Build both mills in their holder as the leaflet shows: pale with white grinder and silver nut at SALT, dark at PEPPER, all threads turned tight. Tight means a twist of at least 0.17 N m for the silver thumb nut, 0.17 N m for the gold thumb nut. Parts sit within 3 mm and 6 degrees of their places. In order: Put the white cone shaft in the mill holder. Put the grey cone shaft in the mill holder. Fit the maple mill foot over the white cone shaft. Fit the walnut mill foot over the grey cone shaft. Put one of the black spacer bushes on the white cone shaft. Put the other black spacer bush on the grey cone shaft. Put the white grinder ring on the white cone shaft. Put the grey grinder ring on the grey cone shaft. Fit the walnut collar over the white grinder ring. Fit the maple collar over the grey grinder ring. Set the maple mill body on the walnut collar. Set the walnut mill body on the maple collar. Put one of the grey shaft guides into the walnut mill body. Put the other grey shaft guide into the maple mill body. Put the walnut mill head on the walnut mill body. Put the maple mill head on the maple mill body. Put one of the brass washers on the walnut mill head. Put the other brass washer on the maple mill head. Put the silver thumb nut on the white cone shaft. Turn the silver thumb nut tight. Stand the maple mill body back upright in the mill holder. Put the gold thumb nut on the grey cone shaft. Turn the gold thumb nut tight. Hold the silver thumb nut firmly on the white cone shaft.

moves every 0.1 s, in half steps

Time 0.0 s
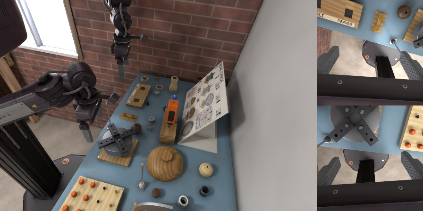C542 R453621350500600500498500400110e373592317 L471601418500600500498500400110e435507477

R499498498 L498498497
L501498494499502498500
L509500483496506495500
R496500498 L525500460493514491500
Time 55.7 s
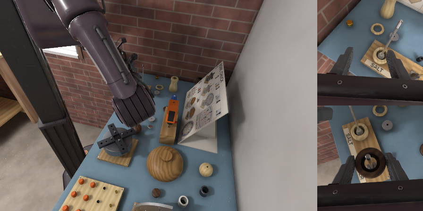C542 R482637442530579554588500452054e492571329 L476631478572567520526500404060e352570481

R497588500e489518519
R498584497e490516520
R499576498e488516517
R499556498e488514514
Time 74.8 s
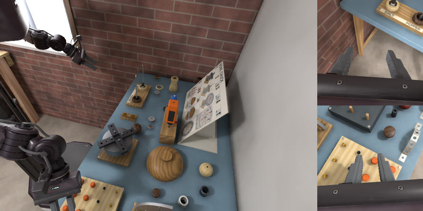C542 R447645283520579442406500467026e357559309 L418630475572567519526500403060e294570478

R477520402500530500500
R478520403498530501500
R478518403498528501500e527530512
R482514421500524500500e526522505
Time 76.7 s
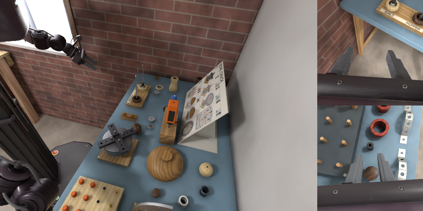C542 R441653252501579438400500498026e365570315 L418630475572567519526500403060e294570478

R500540464
R500546457
R500536464
R500524477500500500494
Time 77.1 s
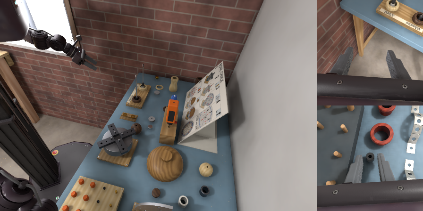C542 R441662243501579438400500498026e372572314 L418630474572567519526500403060e294570478

R497516487
R498508494
hold
R498498501500500500494
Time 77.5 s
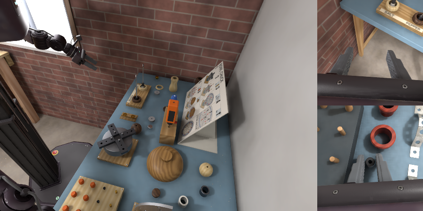C542 R441665241501579438400500498020e375573314 L418630474572567519526500403060e294570478

hold
R498498501500500500494
hold
hold
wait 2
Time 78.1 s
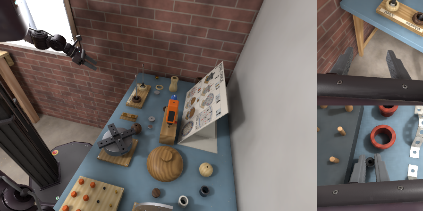C542 R441665241501579439400500498014e375573314 L418630474572567519526500403060e294570478

R497498502
hold
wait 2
R500480503500498500500
R500460510500496500500
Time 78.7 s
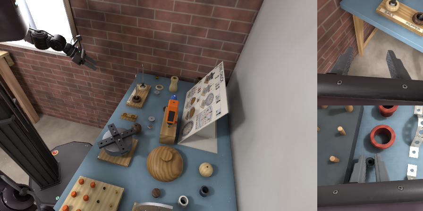C542 R441663241502579439400500497014e373573314 L418630474572567519526500403060e294570478

R504448535500490500500e459480499
R512446564500482500500e449474499
R518452582500476500500
R521462592500472500500
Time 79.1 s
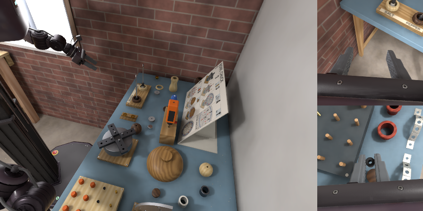C542 R444652254509579439401500485014e363568314 L418630474572567519526500403060e294570478

R524468600500470500500
R524472603500468500500
R524474603500468500500e485460474
R523474601500468500500
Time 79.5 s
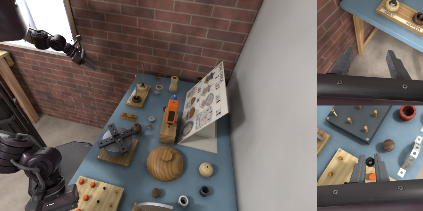C542 R449645276523579443408500461014e356560311 L418630475572567519526500403060e294570478

R523476601500470500500e498474478
R524476603500470500500e502486486
R524474603500468500500
R522472604499468498500
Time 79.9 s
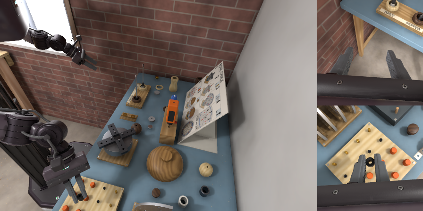C542 R455640299536579451420500440014e358555306 L418630475572567519526500403060e294570478

R522474604499470498500
R524474603500470500500e561486461
R524474603501468502500e573490464
R522474604500468500500
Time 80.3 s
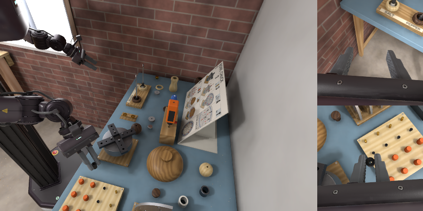C542 R460634322547579461436500423014e372551296 L418630475572567519526500403060e294570478

R521474605500468500500
R521474605500470500500
R519474607500470500500
R519474607500468500500
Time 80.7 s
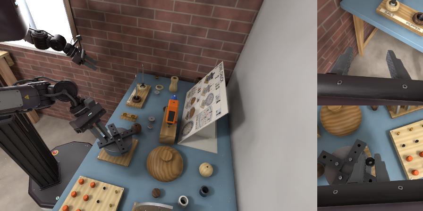C542 R465628346556579473457500410014e395553293 L418630475572567519526500403060e294570478

R519474607501468502500e588522523
R516474606501470502500e579526530
R515476607502468499500e566532540
R516478609502468499500e554534544
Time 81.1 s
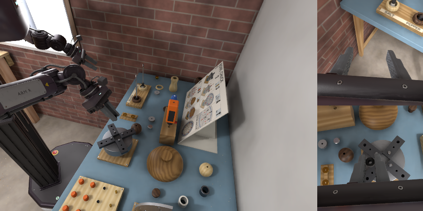C542 R470623369560579487479500402014e414558300 L419631475572567519526500403060e294570478

R516480609500468500500e540534542
R516480609500468500500e520540542
R515482610501468502500e497552548
R515484610501468502500e482560555
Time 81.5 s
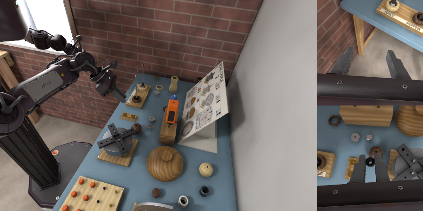C542 R474619393561579502504499400014e420567310 L419631475572567519526500403060e294570478

R515484610502468499500e475562562
R515486610502468499500e470562572
R515486607502468499500e466560577
R514486606502468499500e468554583
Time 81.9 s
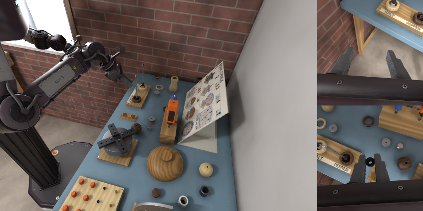C542 R478616417559579517528499404014e416580326 L418631475572567519526500403060e294569478

R515488605501468502500e472546588
R516488599501470502500e477536588
R510490575503476500500e481524573
R505494552502484499500e486514551
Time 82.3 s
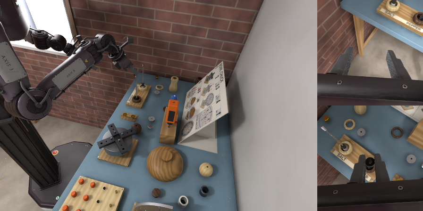C542 R482614439554579530549500413014e412588344 L418631475572567519526500403060e294570478

R501498524502492499500e492506526
Re496502508
R499498496
hold
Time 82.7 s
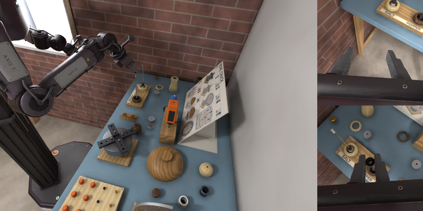C542 R482613442553579532552500415014e411589347 L418631475572567519526500403060e294569478

hold
hold
R499500496
hold
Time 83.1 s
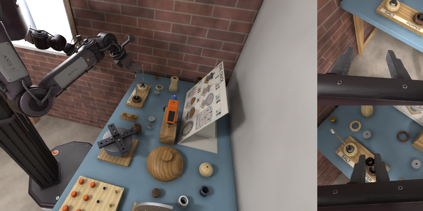C542 R483614442553579532552500414014e411589347 L418631475572567519526500403060e294570478

hold
R498500497
hold
hold
R499502496
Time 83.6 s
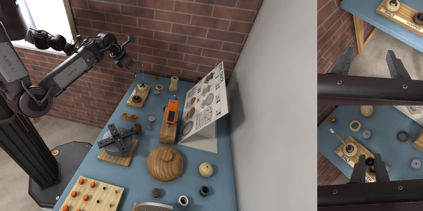C542 R482614442553579532552500414014e410589347 L418631475572567519526500403060e294570478

R498506494498500501500
R499508496
R499506498
R499504498
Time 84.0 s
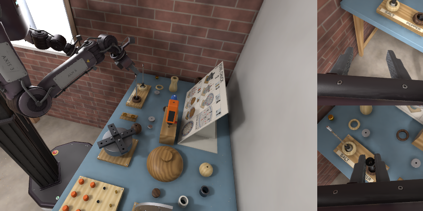C542 R483615441552579531552500414014e410589347 L418631475572567519526500403060e294570478

R498504497
R498504497
R499504498
hold
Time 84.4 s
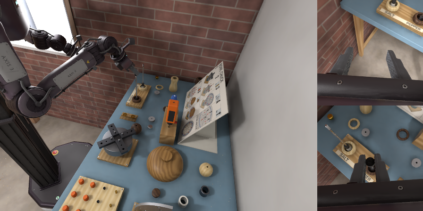C542 R483617441552579531552500414014e410589347 L418631475572567519526500403060e294570478

R499500498
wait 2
R499514498
R499534498
R497556500
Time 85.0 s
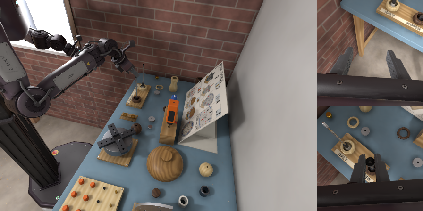C542 R483621441552579531552500414014e409589347 L418631475572567519526500403060e294570478

R496576498
R498584497
R498586497
R499584498
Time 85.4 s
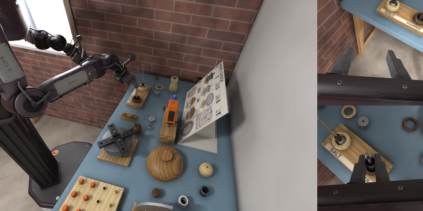C542 R483639441552579531552499414014e406590348 L418631475572567519526500403060e294570478

R497578500
R498560497
R499540498
R499526498
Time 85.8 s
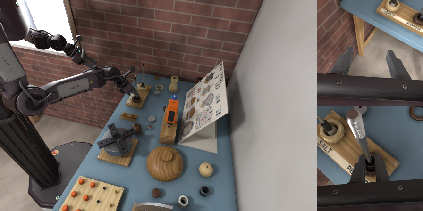C542 R482653441552579531552500414014e405590350 L418631475572567519526500403060e294570478

R499514498
R498506497
hold
hold
R499500498500500500517
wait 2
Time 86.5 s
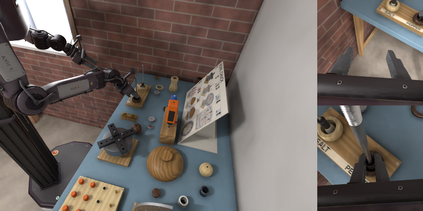C542 R482655441553579532552500414014e405590351 L418631475572567519526500403060e294570478

hold
hold
hold
R492492493 L504494505
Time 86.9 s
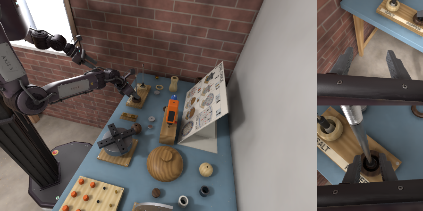C542 R482655441553579531552500414031e405590351 L418631475572567519526500403060e294570478

R479480486 L512486516500498500500
R466466476e487494460 L524478534500494500500
R453452466e483492445 L539470553500492500500
R458446449500502500518e478488439 L550464565500490500500
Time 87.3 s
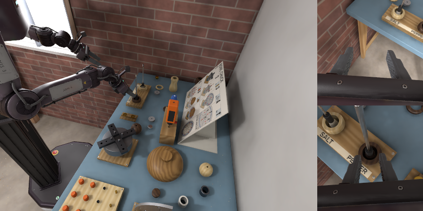C542 R475648436553579532552500414031e402589342 L424626483571567522529500404060e298572480

R479448430500508500500e477484437 L552460571500488500500
R499450417500510500500e475478436 L552460571500490500500
R510452409500512500500e474476437 L552462571500490500500
R514450403500514500500 L552460571500490500500
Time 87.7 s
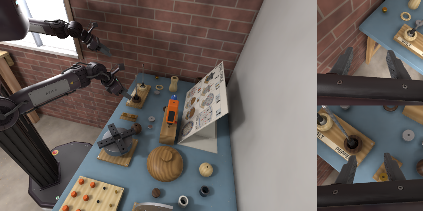C542 R473638422554579529547500412048e396585328 L435619497569567527536500407060e308578483

R515452402500512500500 L550460568500490500500
R514452403500512500500 L541466557500490500500
R514452403500514500500 L530476542
R514452403500514500500 L517486525502496499500
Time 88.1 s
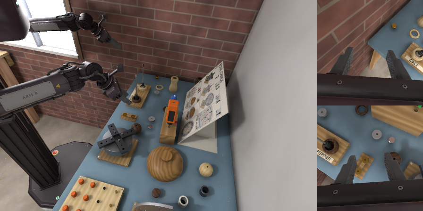C542 R477626397557579523537500407049e385579318 L446611512567567532543500410060e320583484

R513452406499512498500
R512450405499512498500e443494514 L498496501
R513452406500514500500e450506534
R512460417500512500500e468514540
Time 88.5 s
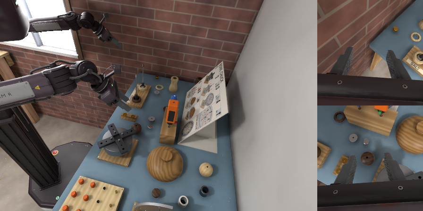C542 R480615376559579517527500404049e371577321 L447610513567567533544500410060e321584484

R509470440500508500500
R505482464 L497500500
R502492486500502500500
hold
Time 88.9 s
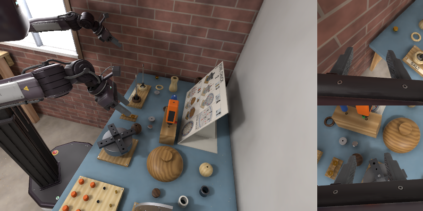C542 R482611367560579515524500403049e369579326 L447610513567567533544500410060e321584484

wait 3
R497500500
hold
hold
R497498500
hold
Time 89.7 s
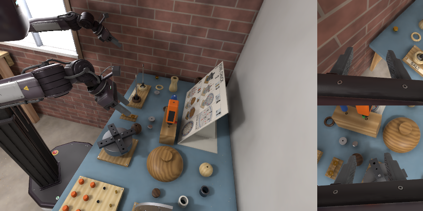C542 R481611367560579515523500403049e369579326 L447610513567567533544500410060e321584484

hold
B503499497
B513496488
B526491476
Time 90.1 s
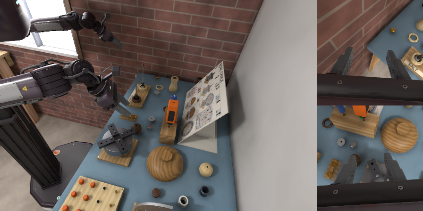C542 R482610365561578513521500402049e370579326 L452610511568566531542500409060e325584485

B536486467
B541484462
B542485462
B536487467
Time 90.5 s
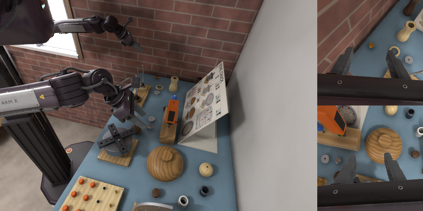C542 R500612352561579506510500400049e380579326 L486611501570567523531500405060e353584489

B526491476
B512496488
B506498493
B513498488
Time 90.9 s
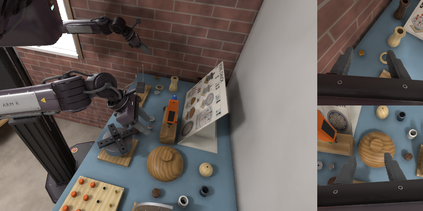C542 R501611346562579504505500400049e383579326 L494610496572566521527500404060e364583490

L501500502 B526496477
B537494468
B543493463
L513506497500500503500 B543493463
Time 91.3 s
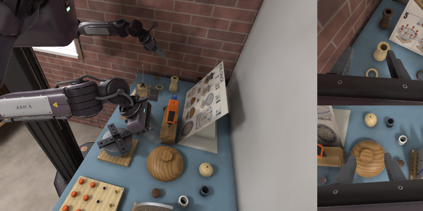C542 R514612337561579497495500400049e393580328 L522611486573567513517500402060e389584493

B538494467
B529496474
B517497485
hold
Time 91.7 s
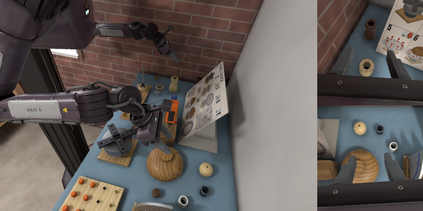C542 R520611329561579493489500401049e399579329 L537610477574567508511500401060e408583494

hold
hold
hold
hold
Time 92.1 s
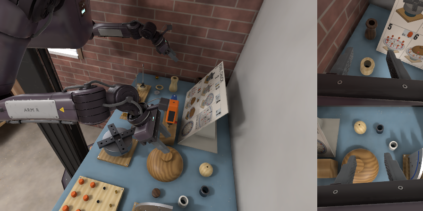C542 R518611329561579493489500401049e399579329 L536610478574567508511500401060e408584494

hold
hold
hold
hold
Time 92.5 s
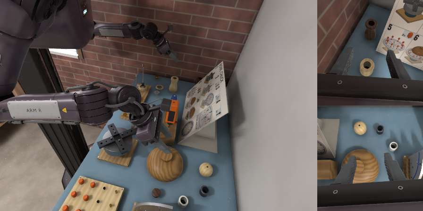C542 R519611329561579493489500401049e399579329 L537610478574567508511500401060e409584494

hold
R506508495500512500500
R515518491500524500500
R516526488500530500500
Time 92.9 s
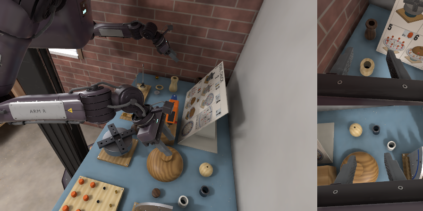C542 R521614328560579486477500403049e400578326 L537610478574567508511500401060e409584493

R513530487500532500500
R512530486500534500500
R513530485499536498500
R513530485499536498500
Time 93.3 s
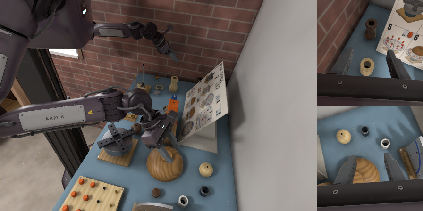C542 R525621325554579471452500412049e409574310 L536610478574567508511500401060e409584493

R513530485500536500500
R513530485500536500500
R512528486500536500500
R511528489500534500500
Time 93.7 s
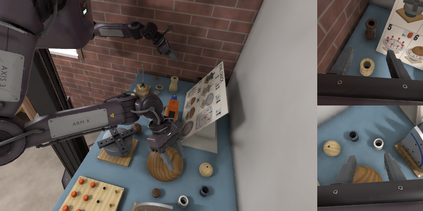C542 R528628322544579457430500429049e427572301 L537610478574567508511500401060e408584494

R511530489500534500500
R513528487500534500500
R511528489500534500500
R513530490500536500500
